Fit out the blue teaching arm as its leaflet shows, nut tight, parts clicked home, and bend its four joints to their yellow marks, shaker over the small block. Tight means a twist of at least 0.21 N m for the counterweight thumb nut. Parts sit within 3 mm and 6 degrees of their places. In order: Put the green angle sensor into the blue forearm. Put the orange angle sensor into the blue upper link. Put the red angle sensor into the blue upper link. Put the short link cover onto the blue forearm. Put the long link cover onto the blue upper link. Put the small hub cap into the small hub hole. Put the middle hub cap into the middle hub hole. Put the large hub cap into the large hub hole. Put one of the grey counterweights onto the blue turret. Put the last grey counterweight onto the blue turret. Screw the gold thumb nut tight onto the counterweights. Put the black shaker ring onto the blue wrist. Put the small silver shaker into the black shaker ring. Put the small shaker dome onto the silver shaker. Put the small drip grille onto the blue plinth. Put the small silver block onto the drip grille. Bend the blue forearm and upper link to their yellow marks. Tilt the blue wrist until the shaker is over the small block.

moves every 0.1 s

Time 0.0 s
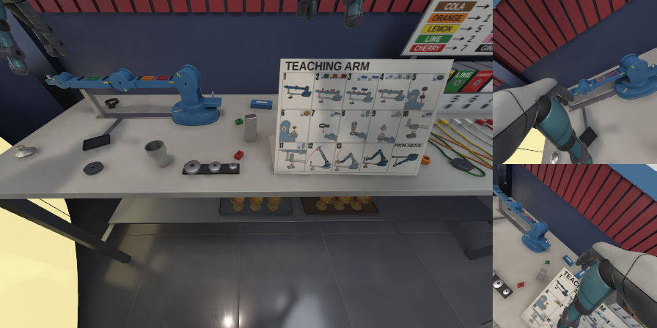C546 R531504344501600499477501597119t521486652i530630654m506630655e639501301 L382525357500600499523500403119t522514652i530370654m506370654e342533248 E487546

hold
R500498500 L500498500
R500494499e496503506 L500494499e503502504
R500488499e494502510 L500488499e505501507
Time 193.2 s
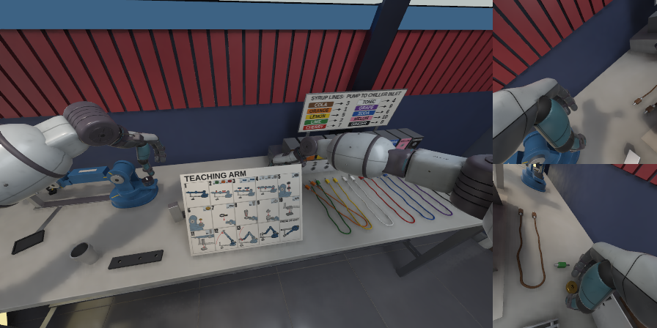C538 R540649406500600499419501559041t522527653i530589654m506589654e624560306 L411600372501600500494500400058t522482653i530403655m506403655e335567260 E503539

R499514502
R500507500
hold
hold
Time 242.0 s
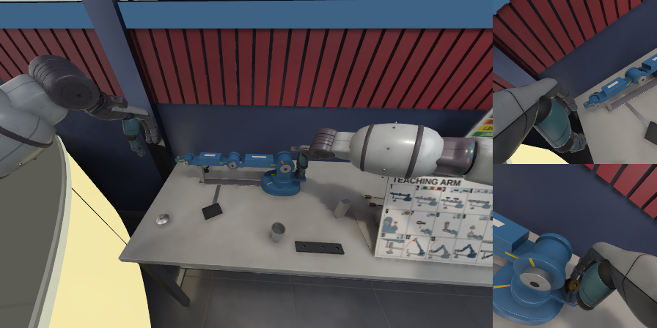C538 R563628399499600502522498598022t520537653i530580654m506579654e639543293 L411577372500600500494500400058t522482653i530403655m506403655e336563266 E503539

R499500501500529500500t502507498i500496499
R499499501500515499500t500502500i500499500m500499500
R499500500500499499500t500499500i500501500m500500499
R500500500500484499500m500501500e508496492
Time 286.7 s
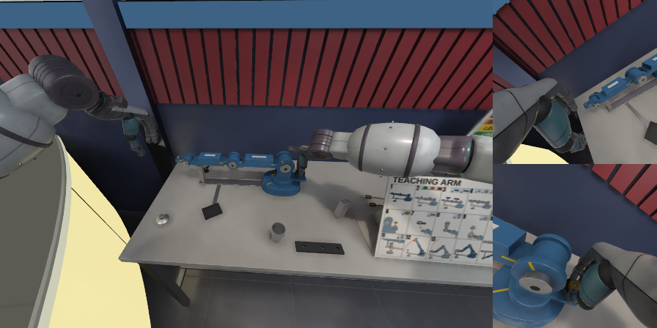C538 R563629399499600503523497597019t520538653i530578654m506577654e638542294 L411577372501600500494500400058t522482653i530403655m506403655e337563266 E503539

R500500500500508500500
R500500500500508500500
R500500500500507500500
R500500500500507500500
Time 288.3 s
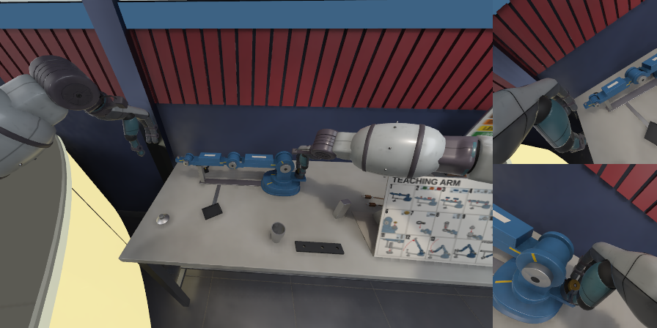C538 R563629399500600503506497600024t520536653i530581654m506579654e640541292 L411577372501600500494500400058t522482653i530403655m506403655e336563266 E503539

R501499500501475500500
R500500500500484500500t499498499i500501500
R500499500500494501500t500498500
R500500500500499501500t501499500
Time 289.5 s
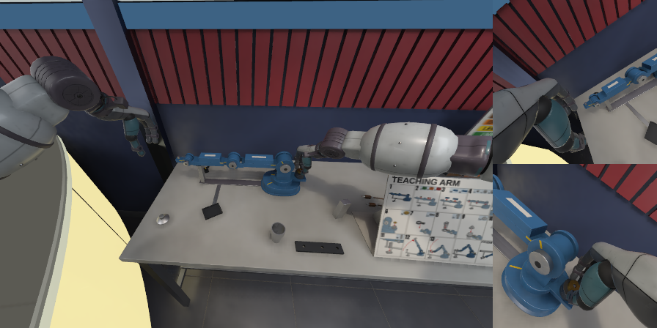C538 R563629399499600503482497598022t521535653i530579655m505576655e642540290 L411577372501600500494500400058t522482653i530403655m506403655e336563266 E503539

Rt503531489i499480493m501491495
Rt504533488i499479493m501490496
Rm500489495
hold
Ri499479492
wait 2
R500500500500501500500
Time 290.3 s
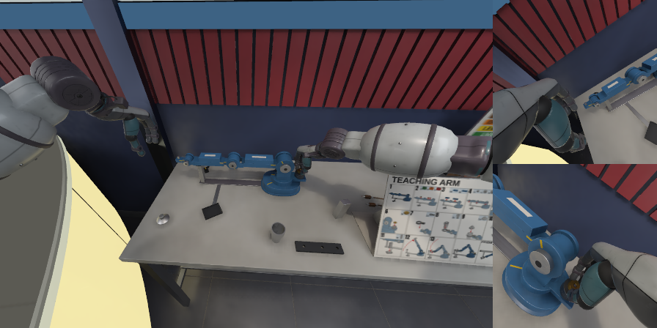C538 R563629399499600503482497598019t521538653i530578654m505576654e642540290 L411577372501600500494500400058t522482653i530403655m506403655e336563266 E503539

R500500500500504500500
R500500500500507500500
R500500500500507500500
R500500500500507500500e498498503
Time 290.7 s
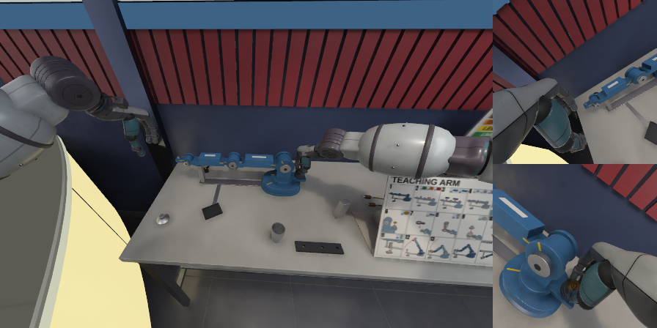C538 R563629399499600503490497599019t520538653i530578654m505576654e642541290 L411577372501600500494500400058t522482653i530403655m506403655e337563266 E503539

R500500500500508500500
R500500500500508500500
R500500500500507500500
R500500500500507500500
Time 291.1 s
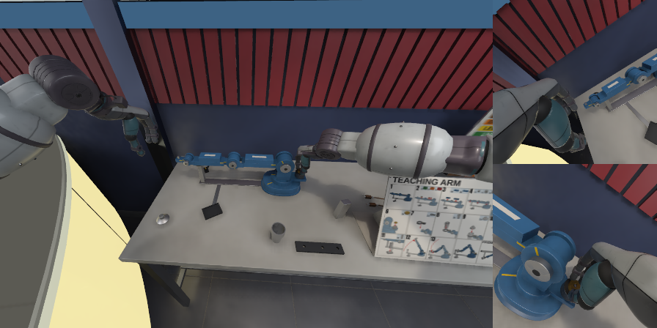C538 R563629399499600503500497600019t518538653i530578654m505577654e641540291 L411577372501600500494500400058t522482653i530403655m506403655e337563266 E503539

R501500500500508500500
R501500500500508500500
R500500501500508500500
R501500501500507500500t509531489
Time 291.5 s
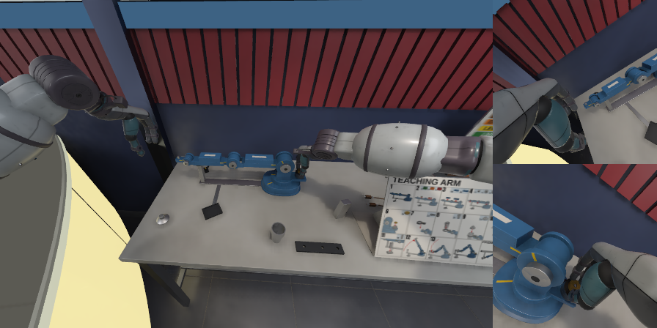C538 R563629399499600503510497599018t518538653i531577654m505577654e640541292 L411577372501600500494500400058t522482653i530403655m506403655e337563266 E503539

R501500500
R501500500500503500500
R501500500500503500500
R501500500500503500500
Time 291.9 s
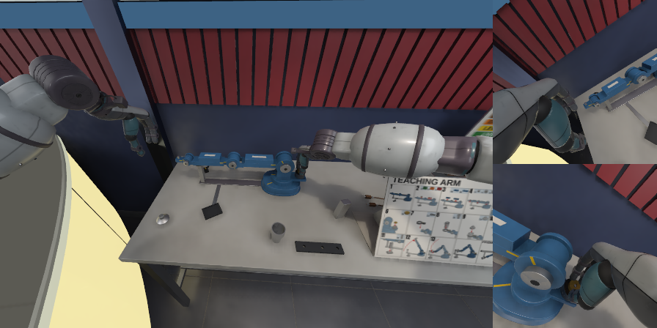C538 R563629399499600503515497599018t518538653i531578654m505576654e640542293 L411577372501600500494500400058t522482653i530403655m506403655e337563266 E503539

R501500500500503500500
R501500500500503500500t510532489
R500500500500503500500
R500500500500503500500
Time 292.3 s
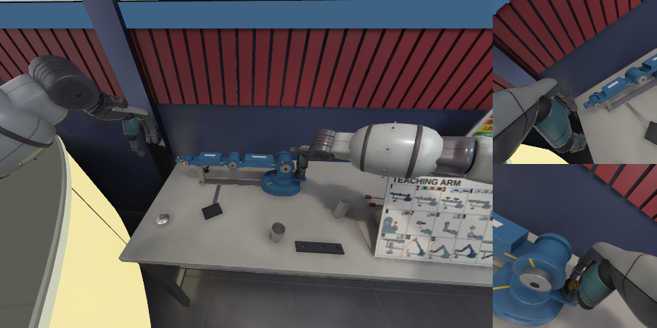C538 R563629399499600503518497598018t519538653i531578654m505576654e639542293 L411577372501600500494500400058t522482653i530403655m506403655e337563266 E503539

R500500500500503500500
R501500500500503500500
R501500500500503500500e497496503
R500500500500504500500t511532488e496496504
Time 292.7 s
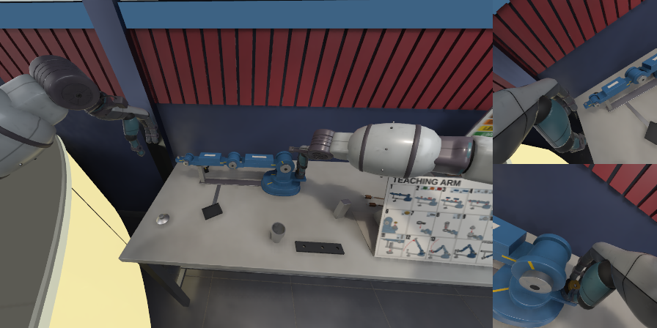C538 R563629399499600503522497598018t519538653i531578654m505576654e639542294 L411577372501600500494500400058t522482653i530403655m506403655e337563266 E503539

R500500500500506500500
R500500500500507500500
R500500500500508500500
R500500500500508500500
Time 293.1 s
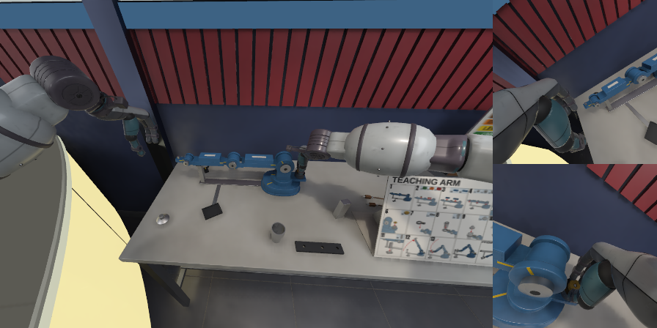C538 R563629399499600503530497595018t519538653i531578654m505576654e637542296 L411577372501600500494500400058t522482653i530403655m506403655e336563266 E503539

R500500500500508500500
R500500500500507500500
R500500500500505500500
R500500500500500500500
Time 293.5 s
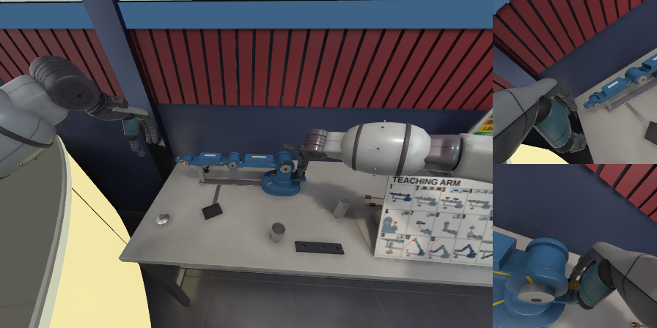C538 R563629399499600503538497592018t519538653i531578654m505576654e636542297 L411577372501600500494500400058t522482653i530403655m506403655e337563266 E503539

hold
Rt512532488
hold
hold
Rt511531489i498480493m502490496 L501501502500501500500i500501500
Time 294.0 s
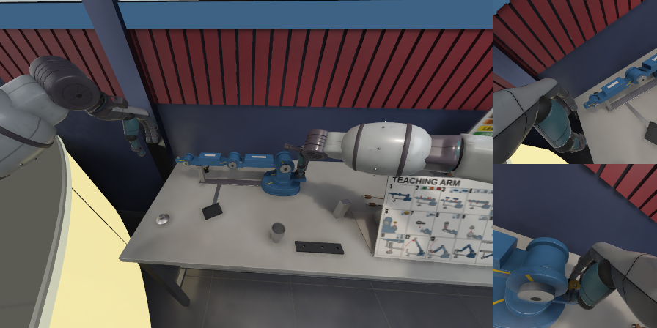C538 R563629399499600503536497593018t519538653i531578654m505576654e636542297 L411577372501600500494500400058t522482653i530403655m506403655e336563266 E503539

Rt506515496i499490497m501495498 L506505513500504500500t499496500i500504500m500504500
Rt500499500i500499500m499500500 L512511526499508499500t499492500i500508500m500507500
Ri500500499m499500500 L518517539499512499500t500490500i500506500m500510500
R500500500t500499500 L521519546500515499500t500496500i500506500m500505500
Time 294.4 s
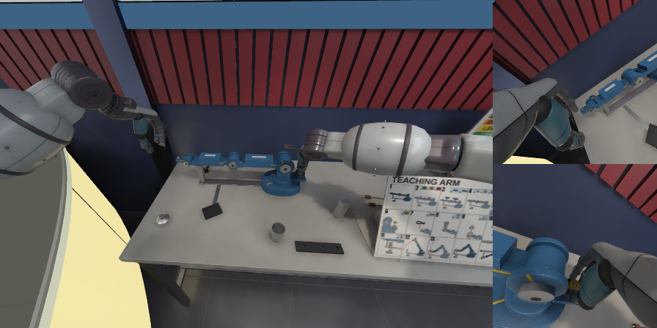C538 R563629399499600503536497593022t519536653i531579655m504578655e636542297 L415581381501600498484499401045t521475653i529410655m506410655e342568274 E503539

Rt501500500i500501500m500501500 L523520549500516499500t500497500i500504500m500504500
R501497499t501499499i500501500 L523520549500516499500t500501500i500502500m500501500
R502490498t501495499i500505500m501506499 L523520549500516499500t500496499i500503499m500502499
R504482496500499500500t502493500i499508500m501509499 L523520549500516498500t500499500i500501500m500501500
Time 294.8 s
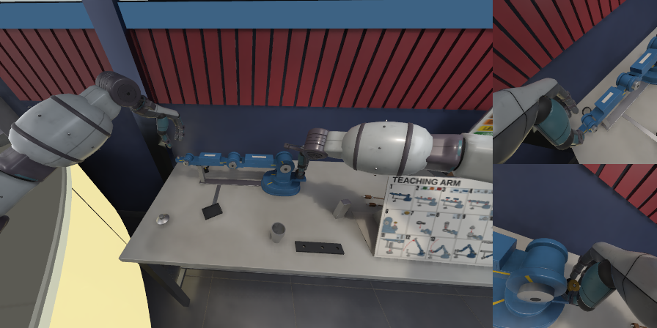C538 R563627399499600503537497593026t519534652i531582654m504580654e637542296 L424589401502600497462498408038t521473653i529414655m506413654e355575290 E503539

R508480491500498500500t502495501m501507500 L523521549500516498500t500499500i500501500e537507537
R513482486500497500500i499502500 L522523549500516499500t500495499i500504499m500502500
R520483480499495500500i499498500 L521528546501517499500t500499500i501500500m500501500
R527482475499494500500e527490466 L519535541500518499500t500499500
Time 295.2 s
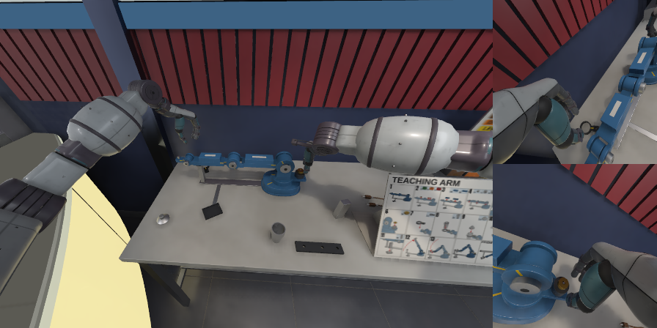C538 R568619394499600503533497595037t521529653i530587654m505587654e643539289 L433599421504600494441498419032t522469653i530417654m506415654e372578306 E503539

R533480469499492500500i500499500e531489457 L515544532500519498500m500499500
R537476465499491500500e533490449 L511549523500519498500i500499500
R538476462498491500500 L505555513501518499500
R538475461498491500500 L502556506501517499500
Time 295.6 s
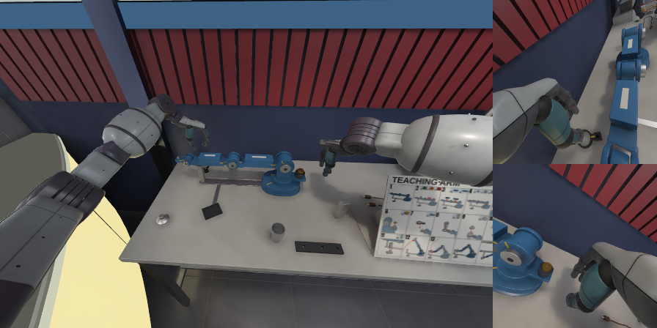C538 R583611380500600502521498598037t521529653i530586654m505587654e656535269 L438618432504600492422499438035t521470653i530414655m506414654e386582315 E503539

R537476462498491500500 L500558502500516499500
R536477465498491500500 L500555501499514499500
R531481471498492500500 L501546500500510500500
R525485477499494500500 L501536499500506500500
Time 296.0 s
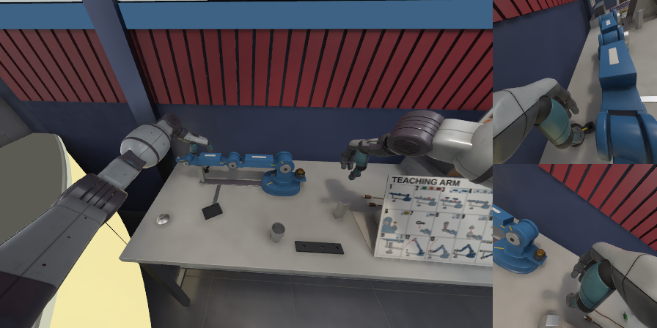C538 R597601366500600500509500600037t521529653i530586654m505587654e665536247 L438641432505599491411500455035t521470653i530414655m506414654e397587319 E503539

R514491487 L500520499
hold
L499500501500500501500
R499501501499500500500
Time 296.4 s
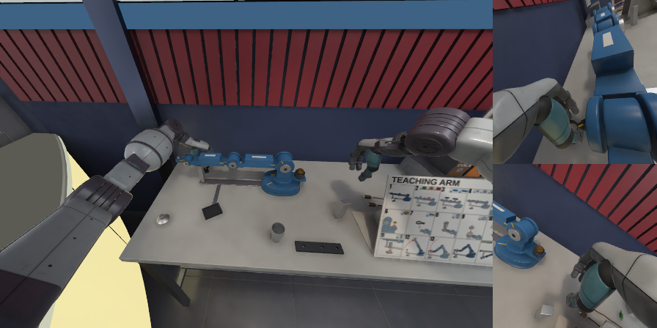C538 R600599362500600500506500600037t521529653i530586654m505587654e667537242 L438646432504599491410500457035t521470653i530414655m506414654e399588319 E503539

hold
L500500499
hold
R500499499
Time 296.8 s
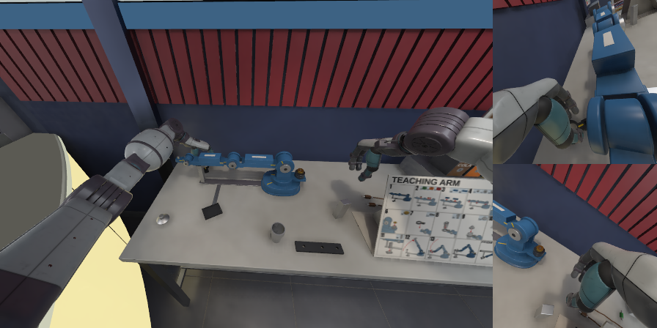C538 R600599362500600500506500600037t521529653i530586654m505587654e666536242 L438646432504599491410499457035t521470653i530414655m506414654e399588319 E503539

hold
hold
hold
L503504496
